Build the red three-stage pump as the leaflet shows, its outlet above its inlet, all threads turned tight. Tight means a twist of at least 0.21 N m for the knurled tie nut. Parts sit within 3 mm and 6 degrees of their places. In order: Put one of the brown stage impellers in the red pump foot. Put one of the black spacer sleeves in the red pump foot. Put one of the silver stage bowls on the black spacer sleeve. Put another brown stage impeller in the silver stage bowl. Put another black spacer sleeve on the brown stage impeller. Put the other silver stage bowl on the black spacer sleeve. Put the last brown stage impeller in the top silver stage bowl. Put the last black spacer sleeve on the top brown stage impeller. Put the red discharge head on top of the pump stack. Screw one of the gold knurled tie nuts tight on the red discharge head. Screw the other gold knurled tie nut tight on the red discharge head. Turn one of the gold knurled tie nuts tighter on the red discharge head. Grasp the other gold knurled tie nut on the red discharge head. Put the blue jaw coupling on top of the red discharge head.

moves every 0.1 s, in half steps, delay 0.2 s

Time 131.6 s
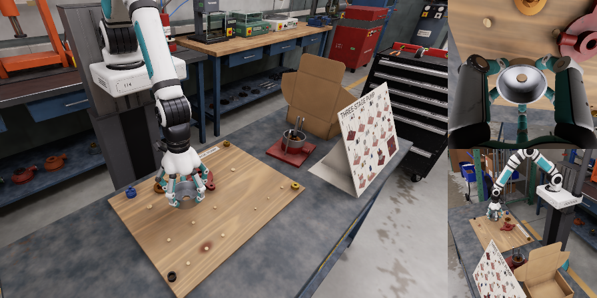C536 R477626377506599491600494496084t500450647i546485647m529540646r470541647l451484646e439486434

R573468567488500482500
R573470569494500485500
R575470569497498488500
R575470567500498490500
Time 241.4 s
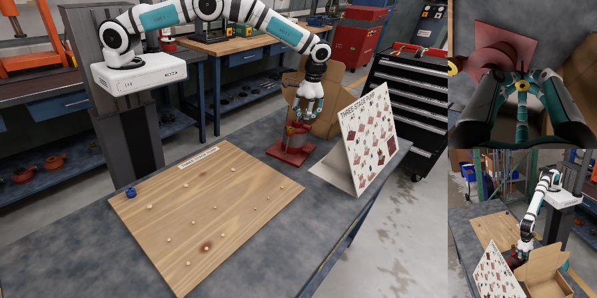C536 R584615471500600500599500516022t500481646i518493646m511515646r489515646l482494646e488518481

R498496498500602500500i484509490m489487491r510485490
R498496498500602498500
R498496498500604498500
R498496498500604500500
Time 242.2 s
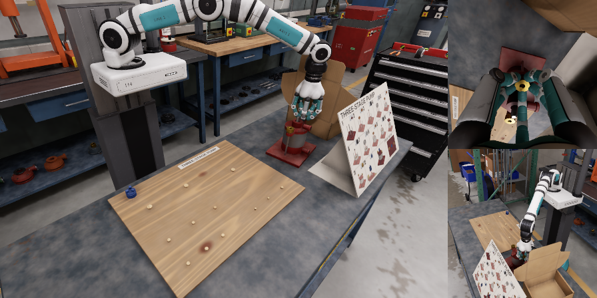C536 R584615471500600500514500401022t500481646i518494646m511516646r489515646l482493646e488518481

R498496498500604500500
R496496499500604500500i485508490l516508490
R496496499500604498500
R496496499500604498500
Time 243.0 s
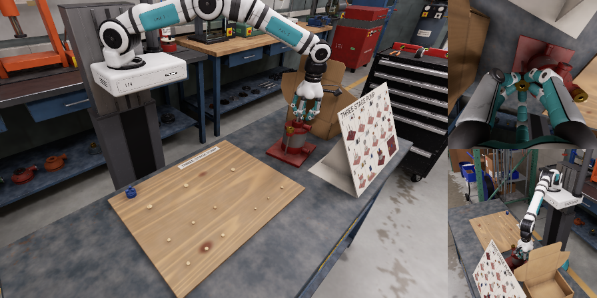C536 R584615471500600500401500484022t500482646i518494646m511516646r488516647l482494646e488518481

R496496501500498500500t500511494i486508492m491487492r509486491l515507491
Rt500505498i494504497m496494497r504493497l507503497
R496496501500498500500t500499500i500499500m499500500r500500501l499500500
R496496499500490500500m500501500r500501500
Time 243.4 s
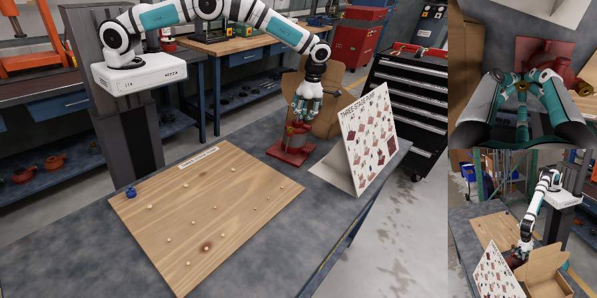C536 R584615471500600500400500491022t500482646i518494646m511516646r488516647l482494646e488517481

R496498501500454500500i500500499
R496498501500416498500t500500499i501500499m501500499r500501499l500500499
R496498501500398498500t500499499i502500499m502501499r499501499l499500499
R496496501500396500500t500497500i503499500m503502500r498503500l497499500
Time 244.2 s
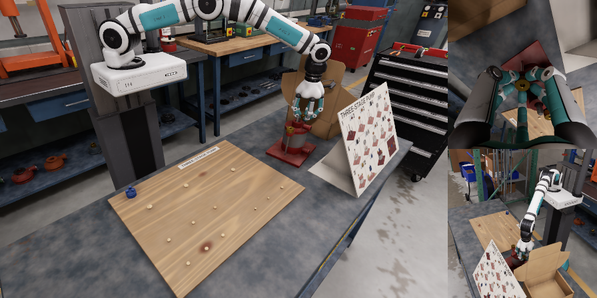C536 R584615471500600500449500414031t500477646i522493646m513519646r486519647l478492646e488517481

R496498499500396500500
R496498499500398500500
R498496500502398500500t500499500
R498496500500396500500l499500500
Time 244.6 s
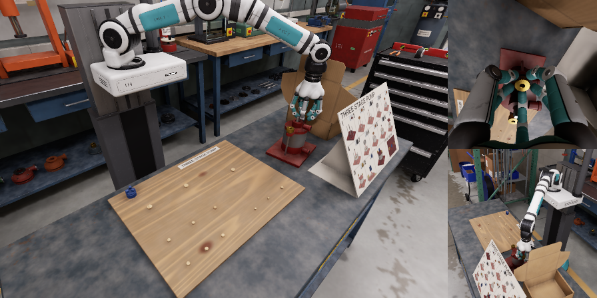C536 R584615471500600500526500404032t500476646i524492646m514520646r486519646l477492646e488517481

R496498499500396500500
R496498501500396500500
R496498501500396500500
R496498499500396500500l498501501
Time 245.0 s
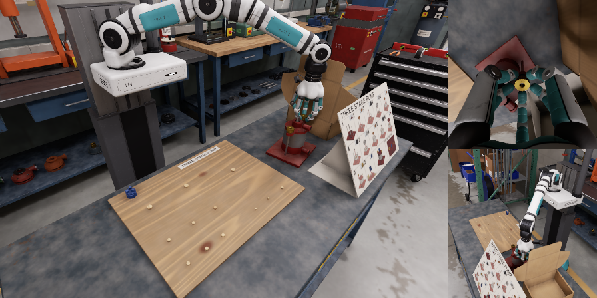C536 R584615471500600500587500451033t500475646i524492647m514520646r486520646l477492646e488518481

R498498498500396500500
R498496500500396500500
R496496501502396500500
R496498501502396500500
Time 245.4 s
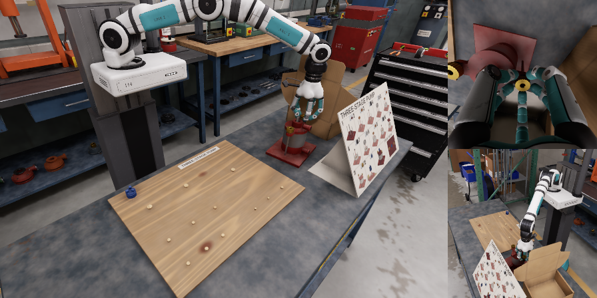C536 R584615471500600500596500528033t500475646i524492647m514520646r486520646l476492646e488518481

R496498499500398500500
R496498501500398498500
R496496501500396498500
R496496501500396500500
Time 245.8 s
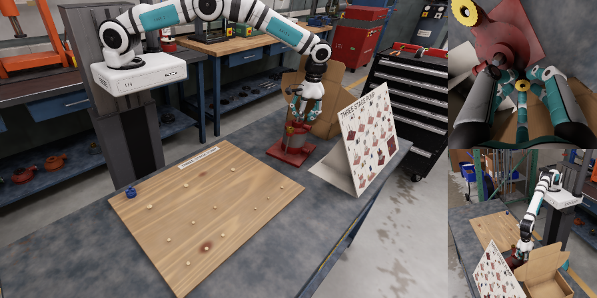C536 R584615471499600500547500588033t500475646i524492647m514520646r486520646l476493647e488518481

R496496501500396500500
R498498500500396500500
R498498500500396500500
R496498499500396498500
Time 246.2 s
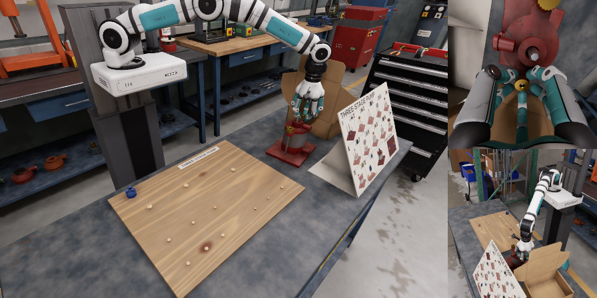C536 R584615471500600500470500595033t500475646i524492647m514520646r486520646l476493647e488518481

R496498499500398498500i501499500
R496496499500424500500
R496496501500466500500
hold
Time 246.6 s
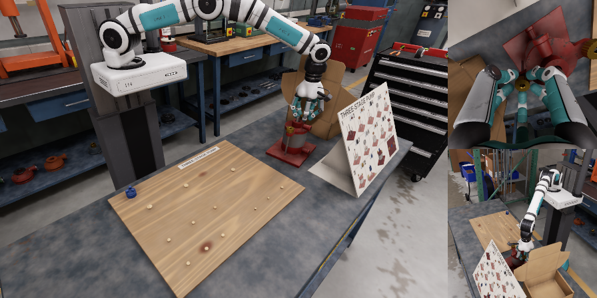C536 R584615471500600500411500545033t500475646i523493647m514520646r486520646l476493647e488517481

hold
hold
R496498499t500503500i497501500m498497500r502497500l504501500
R496498499502502500500t500504500i495502500m498496500r503496500l505501500
R496498499502504500500t500504500m498496500r503496500l505501500
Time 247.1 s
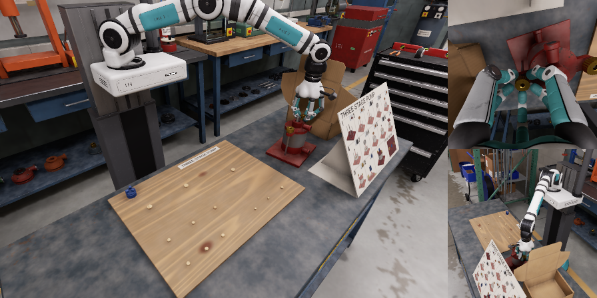C536 R584615471500600500405500531033t500475646i524492647m514520646r486520646l476493647e488517481

R498498500500510500500t500504500i495502500m497496500r503496500l505502500
R498498500500546500500t500504501i495501500m497496500r500499500l501500500
R496498501500584500500t500501499i497501498m498497498r502497498l504501498
R496498499500600500500t500505496i490504494m493491494r506490494l511503494
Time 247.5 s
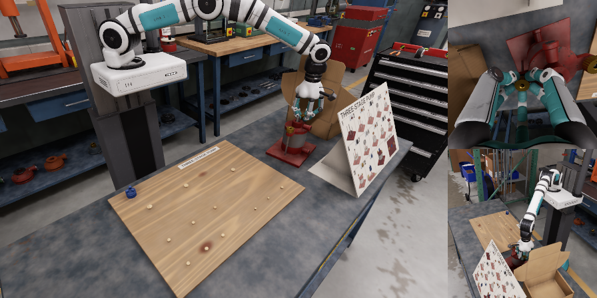C536 R584615471500600500406500535025t500479646i520494647m512516647r488517647l480494647e488517481

R498498500500604500500t500510493i485506490m490487490r510485490l518505490
R498496500500604500500t500512494i483507490m489485489r511484489l519505489
R498496500500604500500r510484490
R498496498500604500500m489486490r509484490
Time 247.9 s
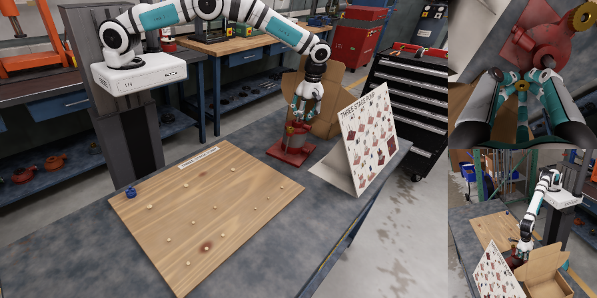C536 R584615471500600500452500588022t500481645i518493646m511515646r489516646l481494646e488517481

R496496499500604500500
R496496499500604500500
R498496498500604500500
R496496499500604500500
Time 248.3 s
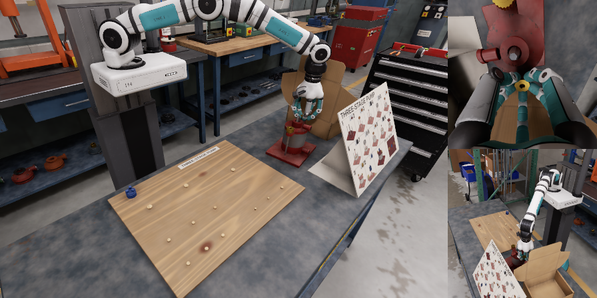C536 R584615471500600500529500596021t500481646i518494646m511515646r490516646l482494646e488517481

R496496499500604500500
R496496499500604500500
R496496499500604500500
R496496499500604500500
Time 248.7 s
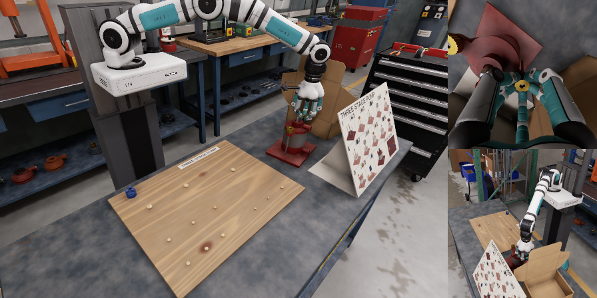C536 R584615471500600500589500546021t500481646i518494646m511515646r490516646l482494646e488517481

R496496499500604500500i484508490r508484490l517506490
R496496499500604500500
R496496499500604500500
R496496499500604500500
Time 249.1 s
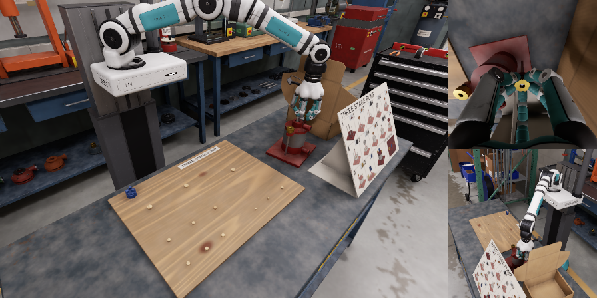C536 R584615471500600500595500469022t500481646i518494646m511515646r490516646l482494646e488517481

R496496499500604500500
R496496499500602500500
R496496499500602500500
R496496499500604500500
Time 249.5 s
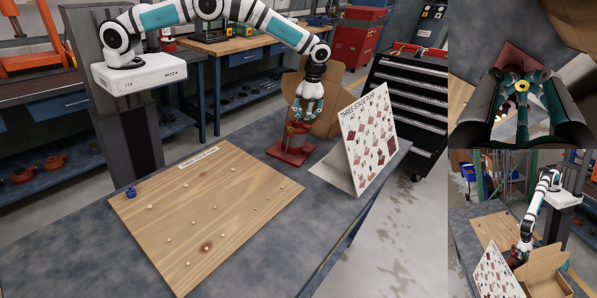C536 R584615471500600500544500410021t500481646i518494646m511515646r489516646l482494646e488518481

R496496499500604500500
R496496501500604500500
R496496501500604500500
R496496501500604500500
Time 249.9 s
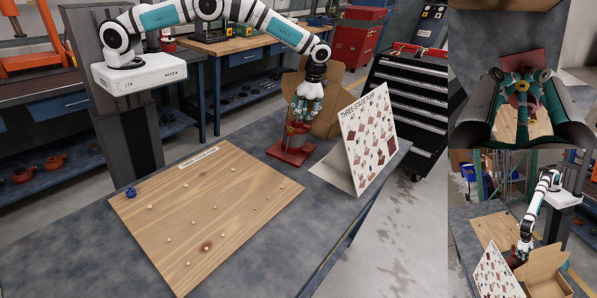C536 R584615471499600500467500406021t500481646i518494646m511515646r489515646l482494646e488518481

R496496501500604500500
R496496501500604500500
R496496501498576500500
R496496501500534498500t500507496i489507493m492491493r504488494l511505494
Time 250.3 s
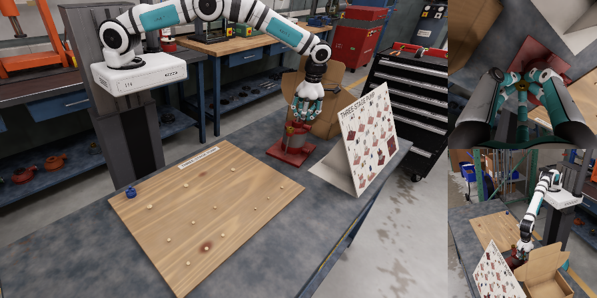C536 R584615471499600501409500458021t500481646i518494646m511515646r489515646l482494646e488518481

R496496501500508498500
Rm492490493
Ri489506494r506489494l512505494
hold
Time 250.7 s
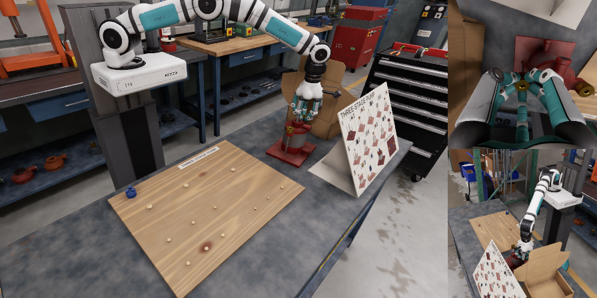C536 R584615471500600500400500491022t500481646i518495646m511515646r488515646l481494646e488517481

Rt500505498i492504496m495493496r504492496l509504496
R496496501500498500500t500502499i498501499m498498499r501497499l503501499
Rt500499500i501500500m500501500r499500500l499500500
R496496501500498500500
R496496499500488500500m500500499r499500499
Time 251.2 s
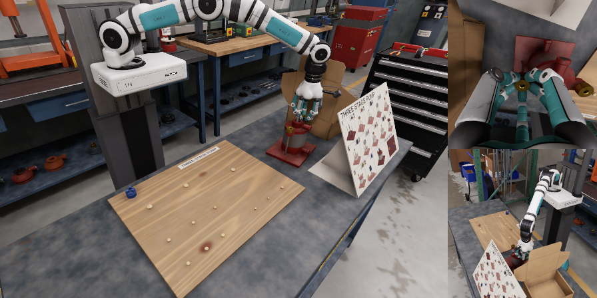C536 R584615471500600500400500490024t500480646i519494646m511516647r488516647l481493647e488517481

R498498498500450500500t500499499i500500499m500500499r499501499l499500499
R498498498500414500500t500497499i502500499m502502499r499502499l497499499
R496498501500398500500t500497500r499502500
R496498501502396500500t500499500m503501500
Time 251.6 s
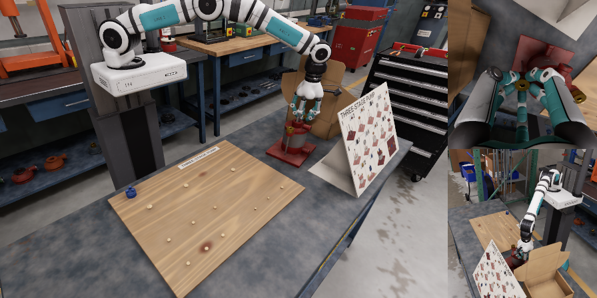C536 R584615471500600500406500465026t500478646i520494646m510518646r487517646l479493646e488518481

R498498500502396500500t500500501i502499501m502502501r499502501l499500501
R498496498500396500500t500499501
R496498499500396500500i501499501
R496498501500396500500i501499500
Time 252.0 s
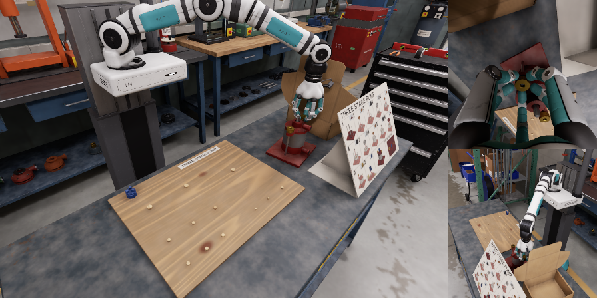C536 R584615471499600500460500408031t500476646i523494646m514519646r486519646l477492646e488518481

R496500499500396500500r500502500
R496500499502396500500r500503500
R496498499502398500500r500501500
R496496501500398498500
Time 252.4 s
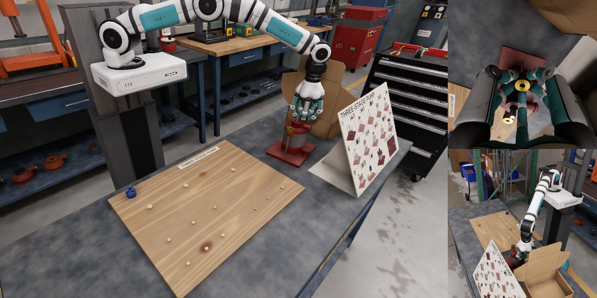C536 R584615471499600500538500407033t500475646i524493646m514520646r485520646l477492647e488518481

R496496501500396498500
R498496500500396500500
R498498498500396500500l498501500
R496500499500396500500l497501500
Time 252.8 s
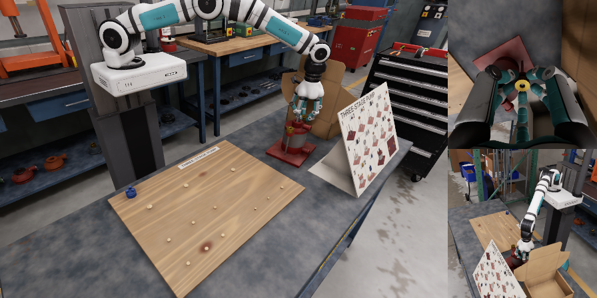C536 R584615471500600500592500462033t500475646i524493646m514520646r486520646l478491646e488517481

R496498499500396500500
R496496501500396500500l499500500
R496496501500396500500
R496496501500396500500
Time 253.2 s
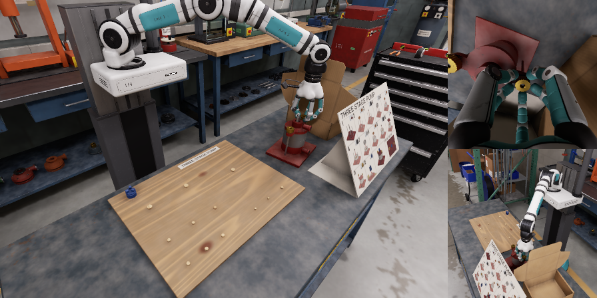C536 R584615471500600500592500540033t500475646i524493646m514520646r486520646l476493646e488517481

R498498500500398500500
R498498498500398500500
R496498499500396500500
R496496501500396500500
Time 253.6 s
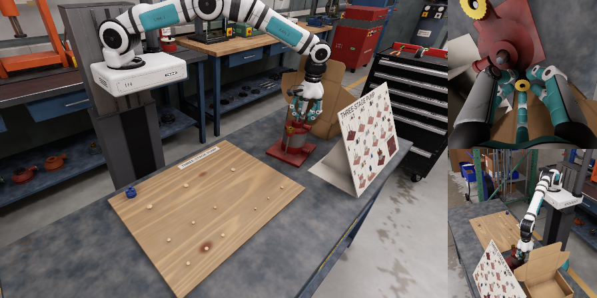C536 R584615471500600500536500593033t500475646i524493646m514520646r486520646l476493646e488517481

R496496501500396500500
R498498500500396498500
R498498500500396498500
R496500499500396500500
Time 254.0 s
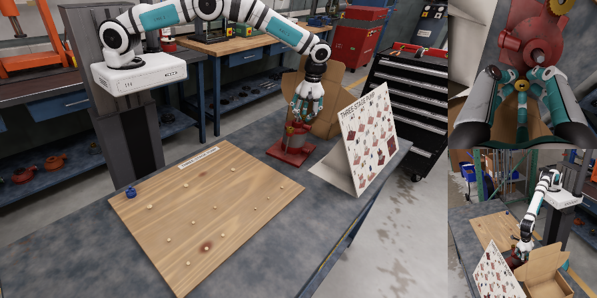C536 R584615471500600500458500591033t500475646i523494646m514520646r486520646l476493646e488518481

R496500499502398500500i501498501
R498498498502428500500
R496496499500470500500
R496496501
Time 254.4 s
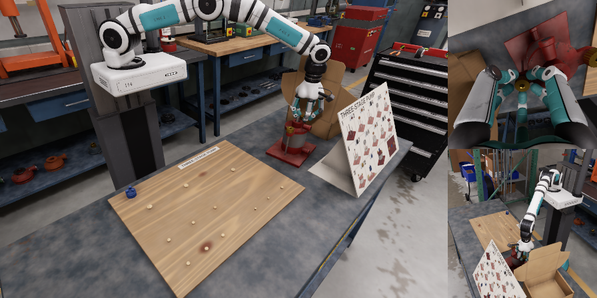C536 R584615471500600501407500537033t500475646i524492646m514520646r486520646l476493646e488518481

hold
Ri499501500
Rt500504500i496502500m498497500r502497500l504501500
R496498501500502498500i495502500r502496500l505501500
R496498501500504498500t500505500i495502500m497496500r502496500
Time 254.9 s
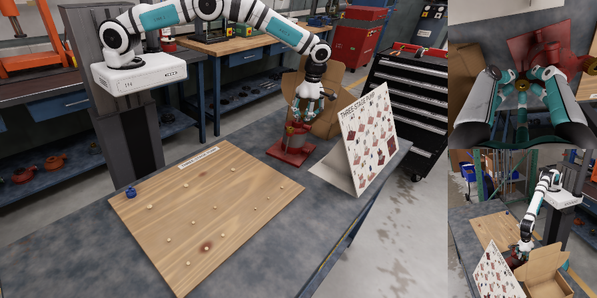C536 R584615471500600500405500531033t500475646i524492647m514520646r486520646l476493646e488518481

R496498501500504500500t500505500i494502500m497496500r503496500l505501500
R496498501500534500500t500499500i499500499m497496500r503496500l505502500
R496498501500576500500t500502499i496501498m499498499r501498499l502501499
R496498501500598500500t500507496i490504494m495493495r505493495l509502495
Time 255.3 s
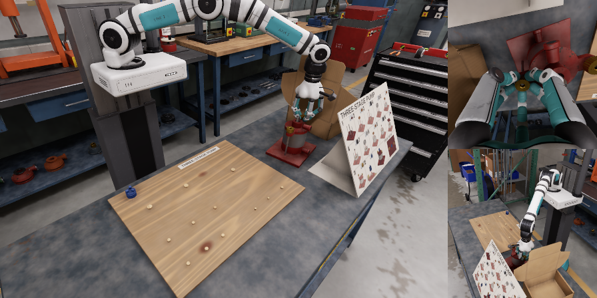C536 R584615471500600500406500533025t500480647i519494648m512517647r488517647l480494647e488517481

R498498498500602500500t500512494i483507491m491488491r508488492l514504491
R498498498500604500500t500513493i481508489m489486490r509486491l517505490
R496498501500604500500t500510495i485507491m491488492r507488492l514503492
R496496501500604500500t500511494i483507490m490486491r508486491l516503491
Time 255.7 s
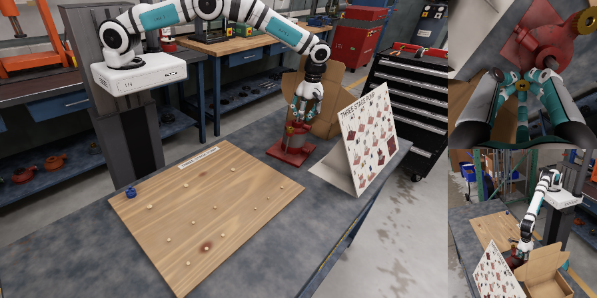C536 R584615471500600500447500585022t500481646i518493647m512516646r489516646l481495646e488517481

R496496501500604500500
R496496501500604500500i483508490
R496496501500604500500
R496496501500604500500
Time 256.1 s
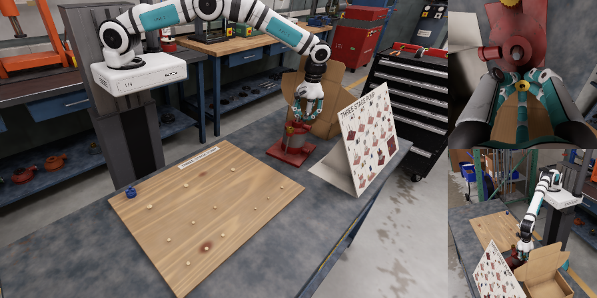C536 R584615471500600500523500597022t500481646i518494647m511516646r489515646l482494646e488518481

R496496501500604500500
R496496501500604500500
R496496501500604500500
R496496501500604500500
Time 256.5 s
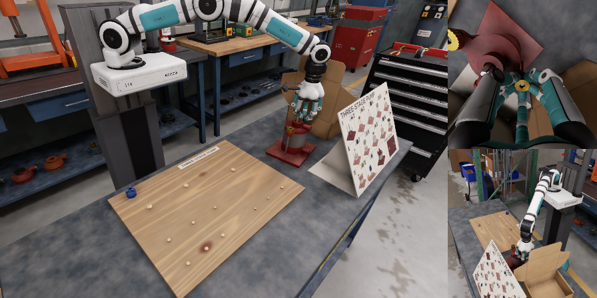C536 R584615471499600500586501551022t500481646i518494647m511516646r489515646l482494646e488518481

R496496501500604500500
R496496501500604500500
R496496501500604500500t500510495i486507492m493488493r507488493l515502492
R496496501500604498500t500508496i488507493m494489494r506489494l513501493
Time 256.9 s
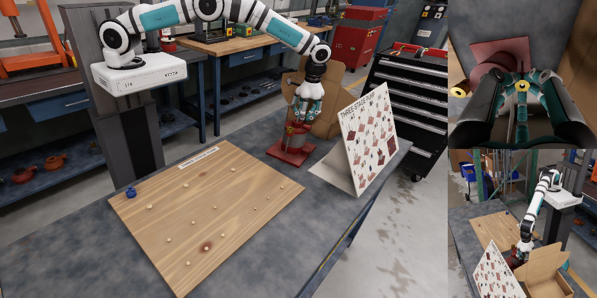C536 R584615471499600500597501474022t500481646i518494647m511516646r489515646l482495646e488518481

R496496501500604498500t500509496i487507493m493489493r506488493l514502493
R496496501500604500500t500508496i488507493r505489493l512502493
R498496500502604500500t500509495i486508492m492488492r506487492l514503492
R498496500500604500500t500511494i484508490m491486491r507486491l516503491
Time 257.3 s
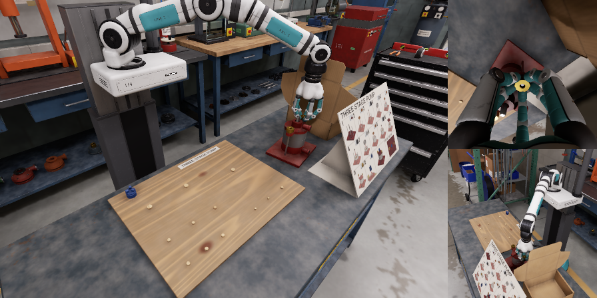C536 R584615471500600500549500413022t500481646i518494647m511516646r489516646l482494646e488518481

R496496501500604500500i484509490r508485491l517503491
R496496499500604498500i484511490m489487491r505483491
R496496499500606498500i486512490m486490491r502480491l518499491
R496496501500606500500i486512491r501480491l518498491
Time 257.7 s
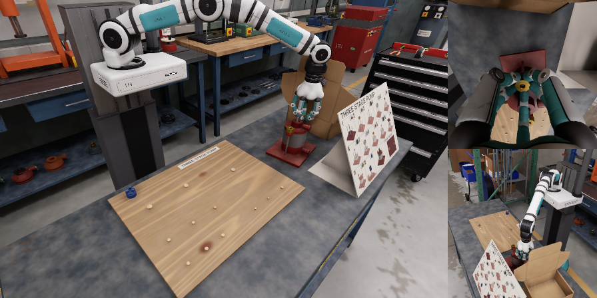C536 R584615471499600500473500404022t500481646i517492646m514513646r493518646l481497646e488518481

R496496501500604500500
R496496501500604500500i486512491m485492492r501479491l519496491
R496496501500588500500
R496496501500548500500i486513490m482493491r504481490l519495491
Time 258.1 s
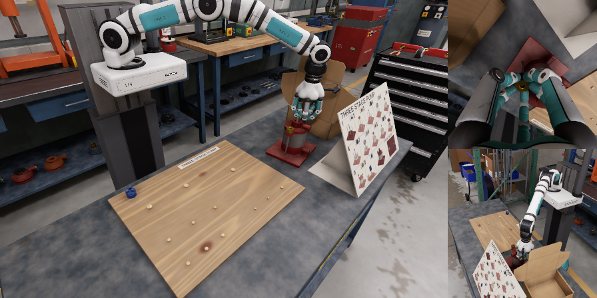C536 R584615471500600500412500452022t500481646i517493646m514512646r492518646l481497646e488518481

R496496501500516500500i487515490m480495491
R494496501i488515491m479496491l517502491
hold
Rt500506497i493509495m490495495r504489494l510502495
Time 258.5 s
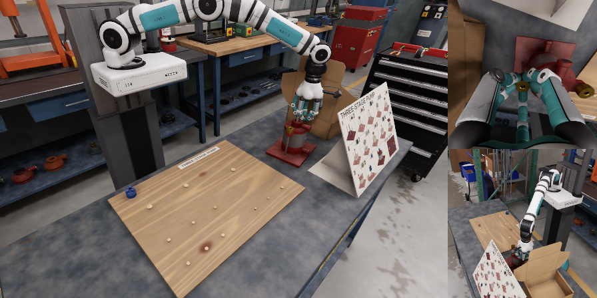C536 R584615471500600500400500490022t500482646i516492646m516511646r489517646l483491646e488518481

R494496501500504500500t500501499i499502499m498499499r500498499l502500499
Rt500499500i501500500m500501500r499500500l500499500
Rr499500500l499499500
Rt500499500m499502500r499500500
Ri500501500m499502500r499500500l499500500
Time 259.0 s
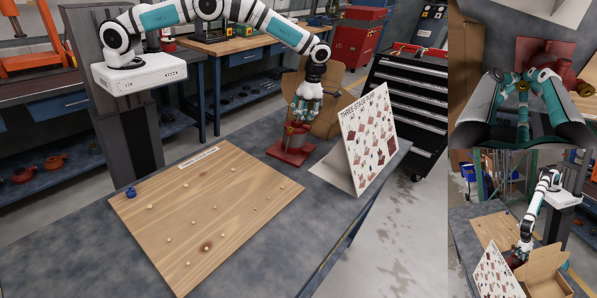C536 R584615471500600500400500492025t500481646i518491647m518511646r489519647l482491646e488518481

Rt500496500i503500500m501505500r497503500l496499500
Rt500495500i507500499m501508500r497503500l495500500
Ri508501499m501510501r497502500
Ri504501500m498512502l497501501
Rm499510502
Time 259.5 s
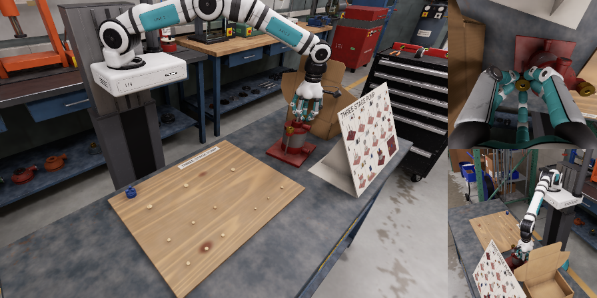C536 R584615471500600500400500492031t500477646i521491647m518513645r487521647l479490646e488518481

R496492499m499509502
R496468499m500507502l499501500
R495442497500492498500t500499501m500503501
R492426494500470498500m500497500
